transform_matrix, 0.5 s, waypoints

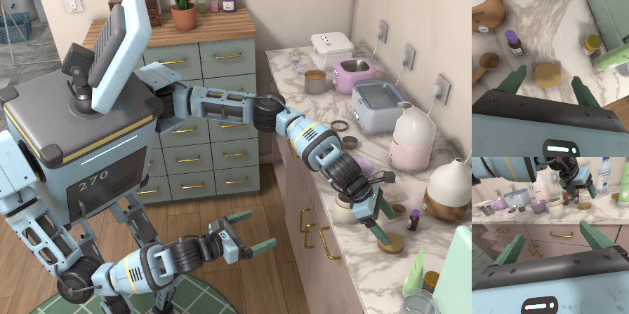R 537 181 948, 25 96 -10, 97 -25 0, 110. L 771 433 923, 59 25 -77, 40 -92 1, 90. Camera 1103 -377 1792, -60 53 -60, 69 72 -6
right matrix: 0.022 0.968 0.249 0.537 0.097 -0.250 0.963 0.181 0.995 0.003 -0.100 0.948; gripper: 0.110
left matrix: 0.703 0.398 0.590 0.771 0.311 -0.918 0.247 0.433 0.640 0.010 -0.768 0.923; gripper: 0.090

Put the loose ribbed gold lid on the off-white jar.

left matrix: 0.703 0.396 0.591 0.787 0.310 -0.918 0.247 0.443 0.640 0.010 -0.768 0.873
